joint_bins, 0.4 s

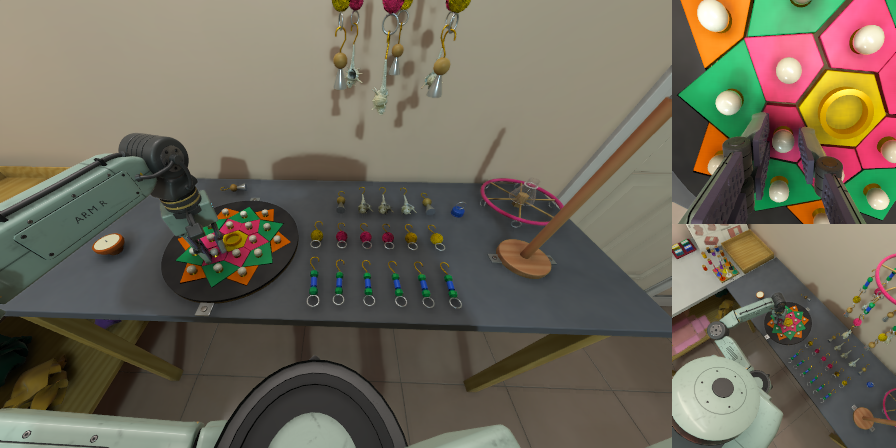R joints -82 107 82 109 -109 -92 -49, 639 192 35, 0 0 -100, 35 -94 0, 25. Torso joints 608. Base. Head -13 45. Camera 235 -19 462, 69 -16 -70, -23 -97 0

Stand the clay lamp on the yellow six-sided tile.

128 134 122 111 121 119 142 138 129 128 128 128 128 128
